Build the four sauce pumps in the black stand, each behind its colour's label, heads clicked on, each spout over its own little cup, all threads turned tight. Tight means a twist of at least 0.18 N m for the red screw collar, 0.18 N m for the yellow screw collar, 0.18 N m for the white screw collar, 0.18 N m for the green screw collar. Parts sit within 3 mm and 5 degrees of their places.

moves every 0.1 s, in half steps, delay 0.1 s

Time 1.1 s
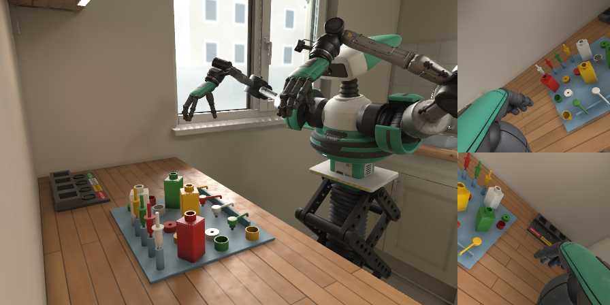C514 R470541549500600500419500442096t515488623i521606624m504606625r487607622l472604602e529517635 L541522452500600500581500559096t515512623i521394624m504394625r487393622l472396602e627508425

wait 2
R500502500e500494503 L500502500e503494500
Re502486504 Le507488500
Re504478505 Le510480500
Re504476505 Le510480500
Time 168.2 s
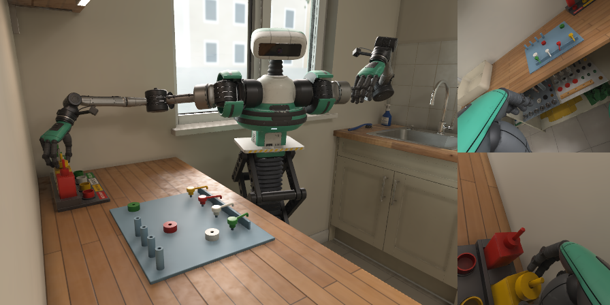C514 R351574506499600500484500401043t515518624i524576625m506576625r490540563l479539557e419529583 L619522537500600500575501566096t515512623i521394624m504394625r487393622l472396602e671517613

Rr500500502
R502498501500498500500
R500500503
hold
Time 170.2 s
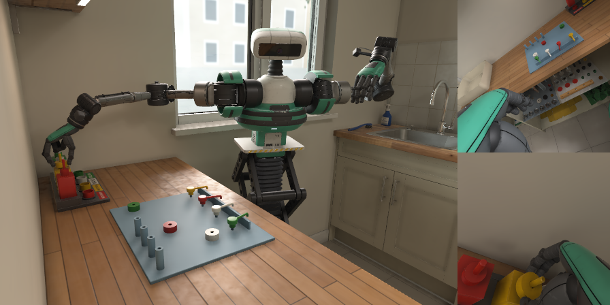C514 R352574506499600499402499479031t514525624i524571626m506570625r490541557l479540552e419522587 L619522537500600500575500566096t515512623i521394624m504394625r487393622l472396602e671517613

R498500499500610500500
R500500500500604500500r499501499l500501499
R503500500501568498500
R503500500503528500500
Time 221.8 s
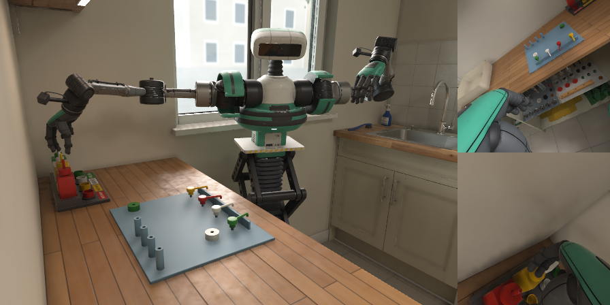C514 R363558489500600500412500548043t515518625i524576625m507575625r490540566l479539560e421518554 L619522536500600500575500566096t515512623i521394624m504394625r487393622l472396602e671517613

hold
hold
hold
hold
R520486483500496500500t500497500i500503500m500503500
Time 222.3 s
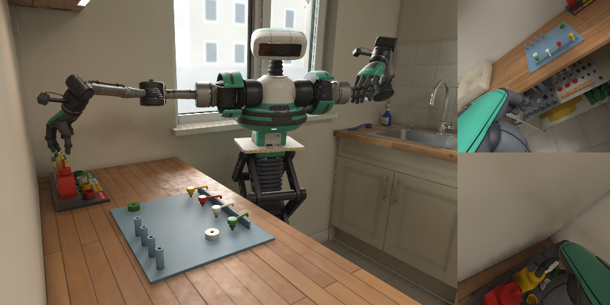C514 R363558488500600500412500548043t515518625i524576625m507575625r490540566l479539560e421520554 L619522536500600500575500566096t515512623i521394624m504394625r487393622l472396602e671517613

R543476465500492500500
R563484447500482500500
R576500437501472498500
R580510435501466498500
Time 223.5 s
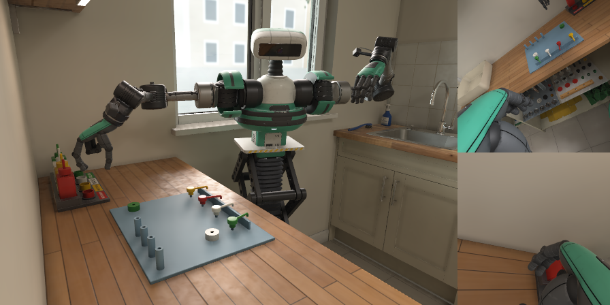C514 R404563457500600500401500489048t515515625i524579625m507578625r490540566l479539560e424522545 L619522536500600500575500566096t515512623i521394624m504394625r487393622l472396602e671517613

R571524458498464499500e506498485
R569522459500464500500
R569524459500464500500
R571526460498464499500
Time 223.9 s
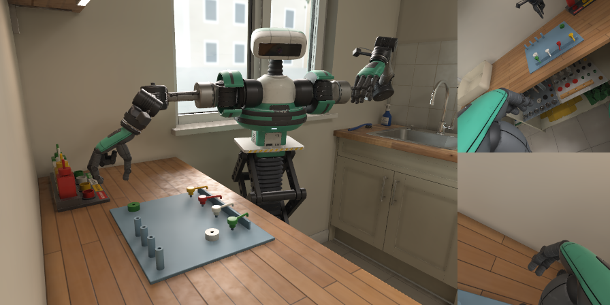C514 R419568448500600501407500462048t515515625i524579625m507578625r490540566l479539560e426523542 L619522537500600500575500566096t515512623i521394624m504394625r487393622l472396602e671517613

R572526463498464499500
R572528463500464500500
R575526465500464500500
R576528467500464500500
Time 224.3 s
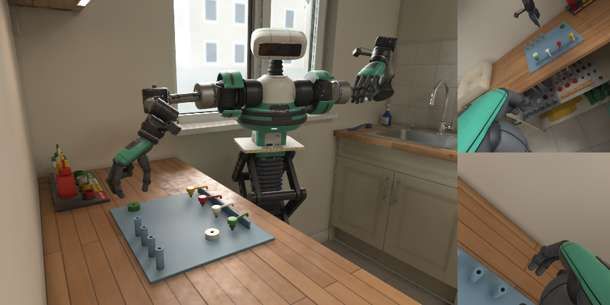C514 R435574439500600500421500439048t515515625i524579625m507578625r490540566l479539560e429525537 L619522537500600500575500566096t515512623i521394624m504394625r487393622l472396602e671517613

R580530469498464499500
R582530473498464499500
R585532478501464498500e519504474
R590534482501464498500e519508477
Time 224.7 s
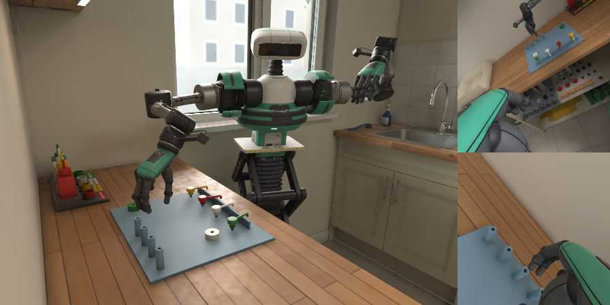C514 R453580433500600500440500420048t515515625i524579625m507578625r490540566l479539560e433527532 L619522536500600500575500566096t515512623i521394624m504394625r487393622l472396602e671517613

R594534487498464499500e520510475
R594536500498466499500e516516485
R590532509500470500500e515514486
R577528519500480500500
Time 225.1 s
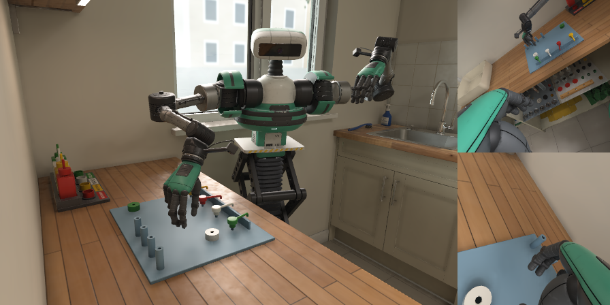C514 R473588430500600501464500407048t515515625i524579625m507578625r490540566l479539560e437530526 L619522536500600500575500566096t515512623i521394624m504394625r487393622l472396602e671517613

R561522522498490499500
R534512515498496499500
hold
hold
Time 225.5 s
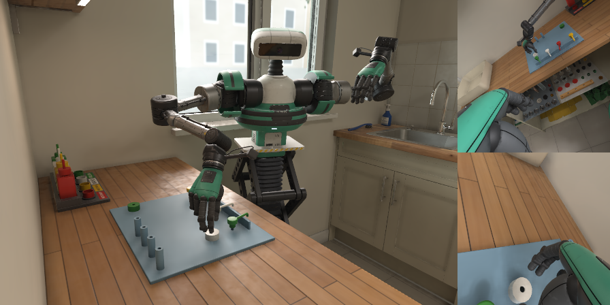C514 R486593434500600500473500404048t515515625i524579625m507578625r490540566l479539560e439532525 L619522537500600500575500566096t515512623i521394624m504394625r487393622l472396602e671517613

hold
R497516500
R496530499
R497534500
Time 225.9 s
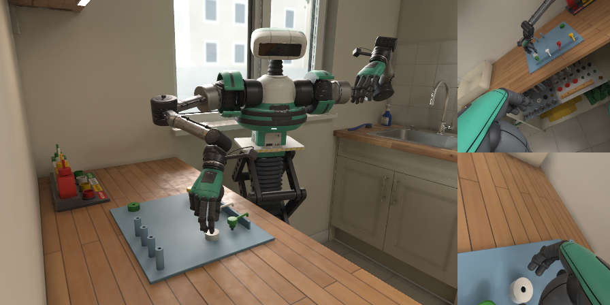C514 R486594434500600500474500404048t515515625i524579625m507578625r490540566l479539560e439532525 L619522537500600500575500566096t515512623i521394624m504394625r487393622l472396602e671517613

R498528499
R500516500500498500500
hold
hold
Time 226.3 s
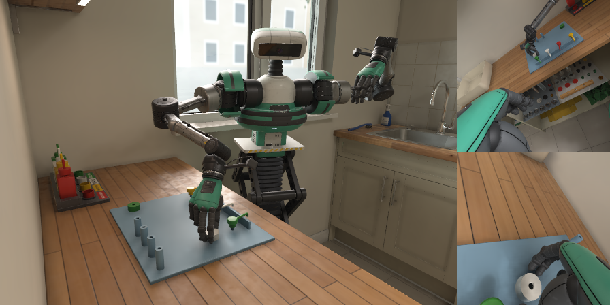C514 R485600434500600500474500403048t515515625i524579625m507578625r490540566l479539560e440534524 L619522536500600500575500566096t515512623i521394624m504394625r487393622l472396602e671517613

hold
Rt500507500i500494500m500495500
Rt500512500i500489500m500489500
Rt500512500i500488500m500488500
R496496502500502500500t500504499i500498499m500498499
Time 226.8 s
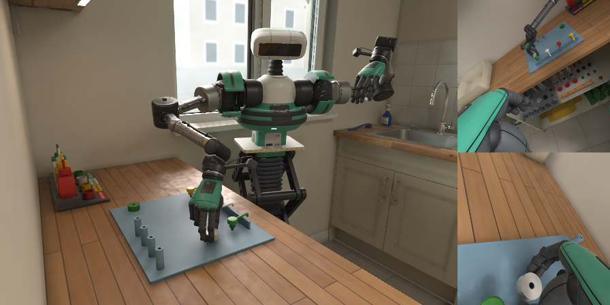C514 R485600434500600500474500403037t515521625i524573625m507573625r490540566l479539560e440534525 L619522536500600500575500566096t515512623i521394624m504394625r487393622l472396602e671517613

R483476510t501508498i499498499m499498499r500500498l500501498
R466452520t501514496i499497499m499496498r500500497l501500497
R442446535t501512497i499495499r500500497l501501497
R424450546t501511498i499493499m500493498r500500497l501501497
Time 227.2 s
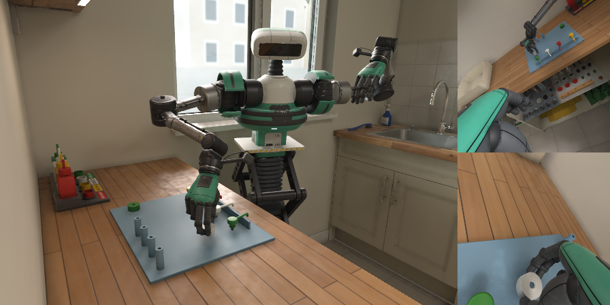C514 R482595436500600500474500404032t515525624i524571625m506571625r490540564l479539558e436532528 L619522536500600500575500566096t515512623i521394624m504394625r487393622l472396602e671517613

R415456552r500500497
R412460552r500500497l500500498
R411464554t501512497r500500497l500500498
R411466554
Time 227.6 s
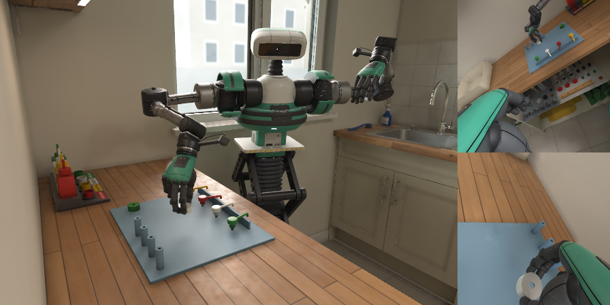C514 R464585447500600500474500404031t515524624i523570625m506570625r490540560l479540555e425525543 L619522537500600500575500566096t515512623i521394624m504394625r487393622l472396602e671517613

R411468554t500512497r500501498l500501498
R411468554
R409470553e485482581
R411470554r499501499l500501498
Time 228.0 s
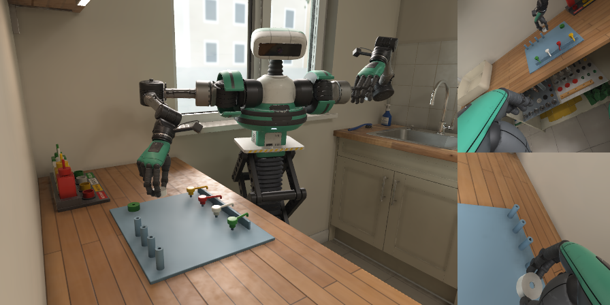C514 R445578458500600500474500404031t515524624i523570625m506571625r490541558l479541552e419518561 L619522537500600500575500566096t515512623i521394624m504394625r487393622l472396602e671517613

R410472556
R408474554
R408474554r500501499
R410474556e506492556
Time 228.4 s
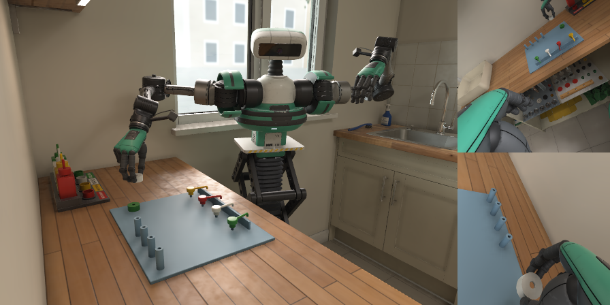C514 R425572470500600500474500403031t514524624i523570625m506571625r490542557l478542551e418515578 L619522537500600500575500566096t515512623i521394624m504394625r487393622l472396602e671517613

R410474556e507500552
R410476556e507504545
R408478554
R408478554
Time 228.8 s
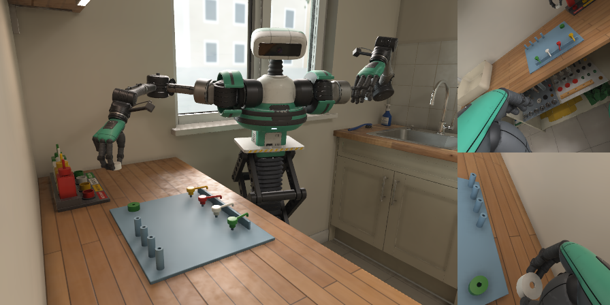C514 R405567482500600500474500403031t514524624i523570625m506571625r490542556l478542550e420514589 L619522537500600500575500566096t515512623i521394624m504394625r487393622l472396602e671517613

R410478556
R410480556
R408482554
R407482556502500501500
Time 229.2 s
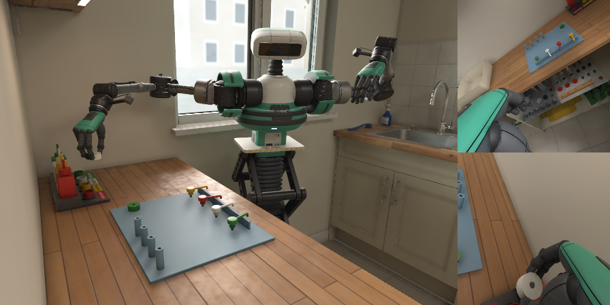C514 R385562493500600500474500403031t514524624i523570625m506571625r490542556l478542550e421515595 L619522537500600500575500566096t515512623i521394624m504394625r487393622l472396602e671517614

R410482556
R410482556
R408486554
R408488554
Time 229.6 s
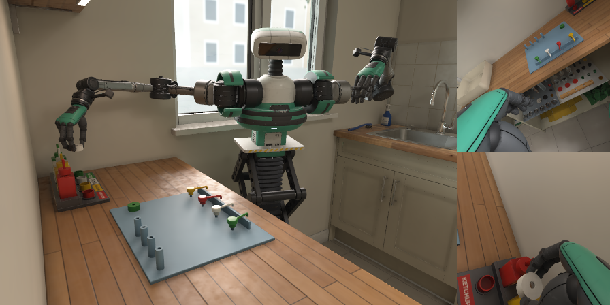C514 R365559505500600500474500403031t514524624i523570625m506571625r490542556l478542550e421517595 L619522537500600500575500566096t515512623i521394624m504394625r487393622l472396602e671517614

R410492556
R414496553502502501500
R428508544
R446516533
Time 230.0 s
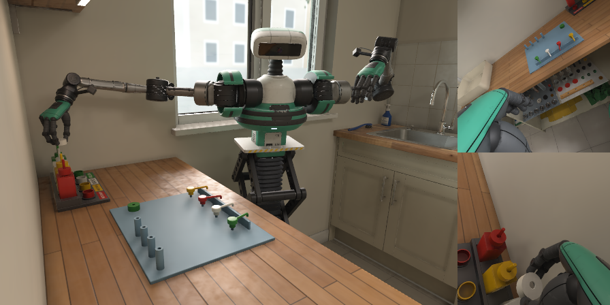C514 R346557517501600500474500403031t514524624i523570625m506571625r490542556l478542550e419518585 L619522537500600500575500566096t515512623i521394624m504394625r487393622l472396602e671517614

R470512518
hold
hold
hold
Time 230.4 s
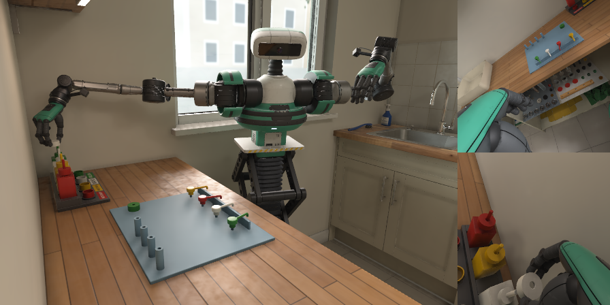C514 R338559521500600500474500404031t514524624i523570625m506571625r490542556l478542550e418519576 L619522536500600500575500566096t515512623i521394624m504394625r487393622l472396602e671517614

hold
R510508507499500502500
R518516513496498502500
R515524513
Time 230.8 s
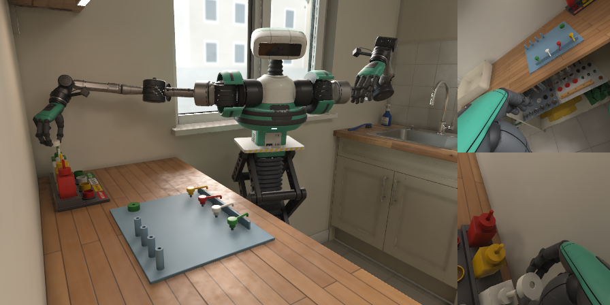C514 R339560522499600500474500404031t514524624i523570625m506571625r490542556l478542550e418519580 L619522536500600500575500566096t515512623i521394624m504394625r487393622l472396602e671517614

R506526505
R501524498
R500518497
R500514500
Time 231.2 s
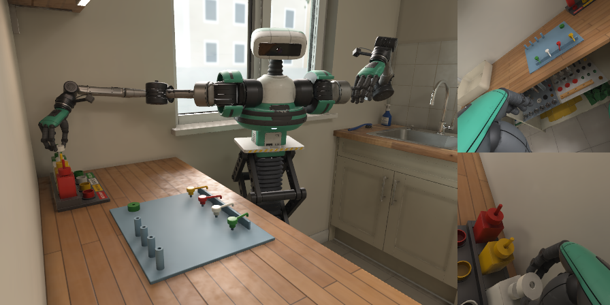C514 R341565523499600499474498403031t514524624i523570625m506571625r490542556l478542550e419522585 L619522537500600500575500566096t515512623i521394624m504394625r487393622l472396602e671517614

R500510500
R500506500
hold
hold
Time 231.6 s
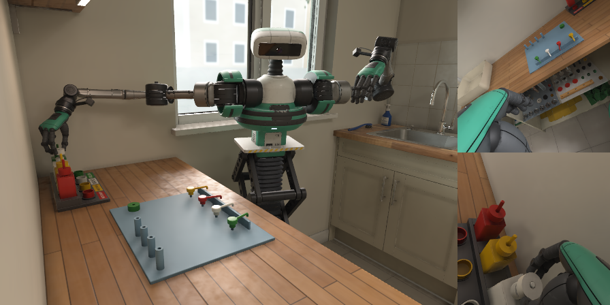C514 R341568523499600499474499403031t514524624i523570625m506571625r490542556l478542550e419523585 L619522537500600500575500566096t515512623i521394624m504394625r487393622l472396602e671517613

hold
hold
R500512500
R500526500
R500530500
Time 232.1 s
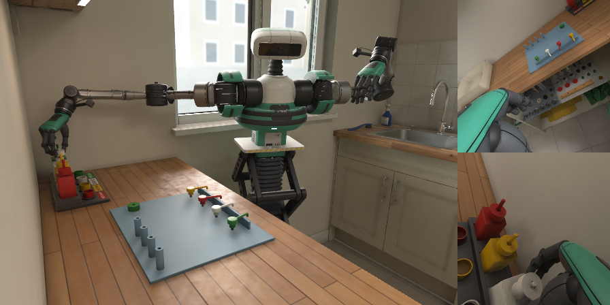C514 R341569523499600499474499403031t514524624i523570625m506571625r490542556l478542550e419523585 L619522537500600500575500566096t515512623i521394624m504394625r487393622l472396602e671517614

R500522500500506500500
R500512500500538500500
R500502503500572500500
R500500503499584502500
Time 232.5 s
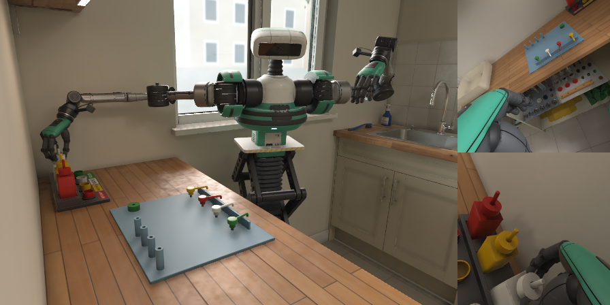C514 R341573523499600499456499410031t514524624i523570625m506570625r490542556l478542550e419524589 L619522536500600500575500566096t515512623i521394624m504394625r487393622l472396602e671517613

R500500500499582502500
R500500497498580499500
R500500497498582499500
R500500497498584499500
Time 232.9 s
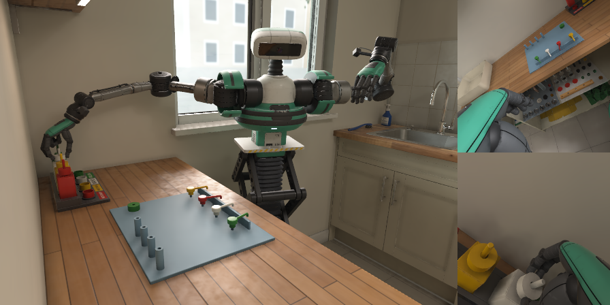C514 R341574523499600500412499452031t513524624i523570625m506570625r490542556l478542550e422512595 L619522537500600500575500566096t515512623i521394624m504394625r487393622l472396602e671517614

R500500497500590500500e494482451
R500500497500598500500
R500500497498604499500
R498500499498604499500t503512498r500501500
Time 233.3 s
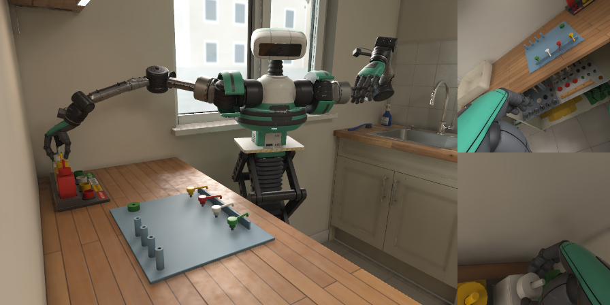C514 R341574523499600500402499518031t513524624i523570625m506570625r490542556l478542550e420507585 L619522537500600500575500566096t515512623i521394624m504394625r487393622l472396602e671517613

R501500498500574500500
R503500500502532501500
hold
hold
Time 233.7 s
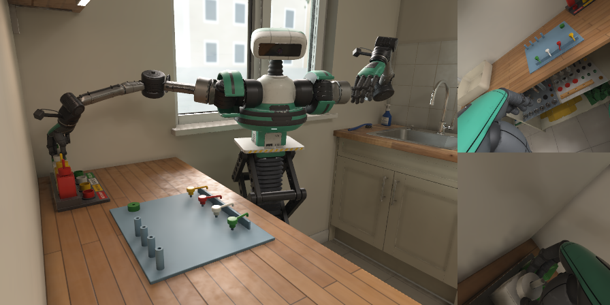C514 R341574523499600500418499558031t514524624i523570625m506570625r490543556l478542550e419511572 L619522536500600500575500566096t515512623i521394624m504394625r487393622l472396602e671517613

Rt502511498m500495499
Rt501505499i500498499m500498499
Rt500499500i500501500m500501500
R500500500498496499500t500499500i500501500
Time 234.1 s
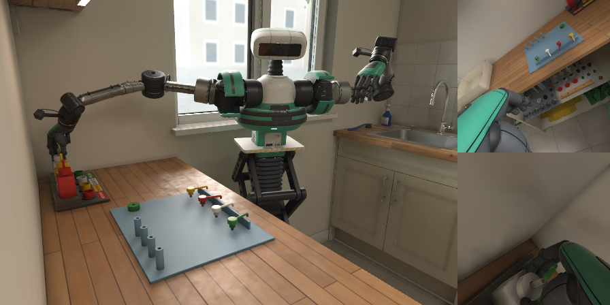C514 R341574523499600500418499558032t514524624i524570625m506571625r490543556l478542550e419511572 L619522537500600500575500566096t515512623i521394624m504394625r487393622l472396602e671517613

R499496502498458499500t500498500i500502500m500502500
R499494502500418500500t500498500i500502500m500502500
R500496503500400500500t500496500i500504500m500504500
R500498503500398500500m500502500
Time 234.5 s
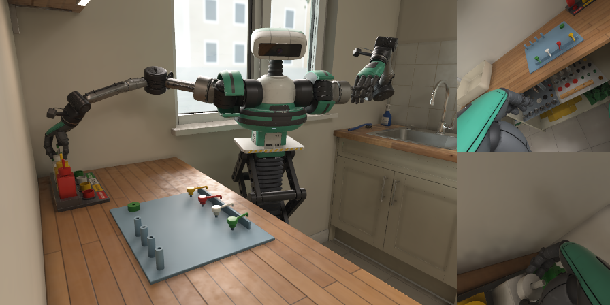C514 R341573523500600500402500521037t514521624i524573625m506573625r490543556l478542550e420508580 L619522536500600500575500566096t515512623i521394624m504394625r487393622l472396602e671517613

R500500500500402500500r500499501l500499501
R500500500500410500500t501499500i500501500r500500503l501497503
R499500502500414500500r500498506l500499504
R499500502500416500500m500501500r500499503l501498504
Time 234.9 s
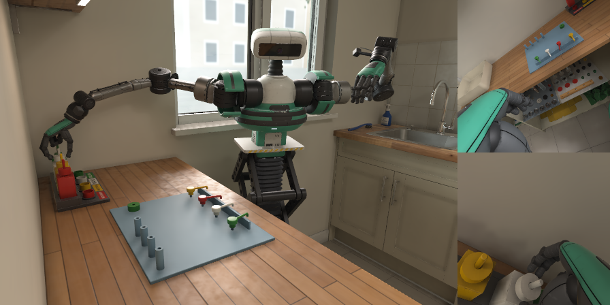C514 R341573523500600500412500453042t514518624i524575625m506575625r490542558l478540552e421509593 L619522537500600500575500566096t515512623i521394624m504394625r487393622l472396602e671517613

R500500500499416502500r500497504l500499505
R501502498500414500500r500498504
R500502500500414500500l500501503
R501500498500440500500r500500502l501500502
